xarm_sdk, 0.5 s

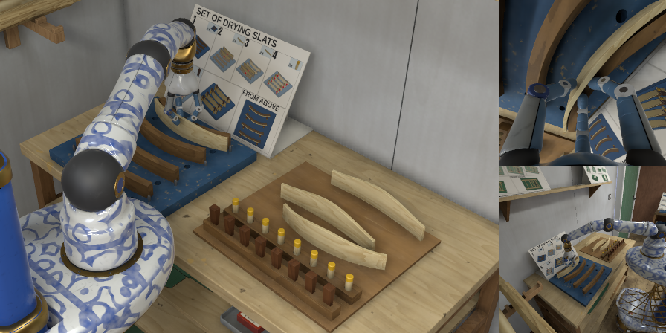R 598 348 84, -3 1 -100, 100 -1 -3, 22, tips 0 -19 147, 16 9 146, -16 9 147. Base. Camera -576 -957 1240, 59 53 -60, 68 -73 2
arm.set_servo_cartesian([598.2, 348.5, 84.0, -178.4, -0.6, 89.6])
arm.set_gripper_position(130)
arm.move_thumb(0.0, -18.9, 146.6)
arm.move_index(16.4, 9.1, 146.5)
arm.move_middle(-16.4, 9.3, 146.6)
base.move(0.0, 0.0, 0.0)

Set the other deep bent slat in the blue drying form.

arm.set_servo_cartesian([597.4, 345.1, 111.3, -178.4, -0.6, 89.6])
arm.set_gripper_position(137)
arm.move_thumb(0.0, -18.9, 146.7)
arm.move_index(17.6, 9.5, 146.7)
arm.move_middle(-16.7, 9.4, 146.7)
base.move(-0.1, 0.1, 0.0)
